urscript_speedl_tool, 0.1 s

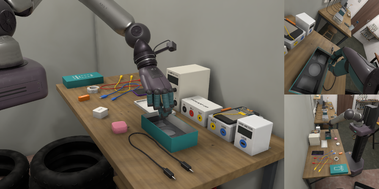R 57 316 704, 4 100 2, 43 0 -90, 1, tips 16 42 121, 23 57 124, 6 59 123, -10 40 65, -21 39 59. Base. Camera 408, 0 35 94, 100 0 0

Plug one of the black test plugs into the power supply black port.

speedl(in_tool([0.009, 0.081, -0.020, -0.03, 0.01, 1.12]), a=5)
rq_move(200)
set_thumb([0.000, 0.000, 0.000])
set_index([0.000, 0.000, 0.000])
set_middle([0.000, 0.000, 0.000])
set_ring([0.000, 0.000, 0.000])
set_little([0.000, 0.000, 0.000])
set_base([0.000, 0.000, 0.00])
